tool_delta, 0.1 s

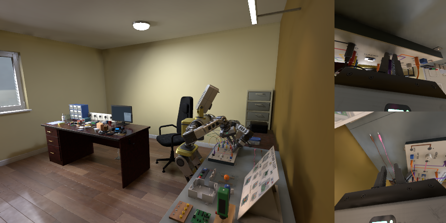R 500 460 1240, 52 85 6, -75 42 50, 22. L 584 624 1457, -62 79 3, -23 -15 -96, 11. Base. Camera 671, 0 17 99, 100 2 0

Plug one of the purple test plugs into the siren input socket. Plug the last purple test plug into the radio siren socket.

R500500500 L503499504499500501489 B500500500
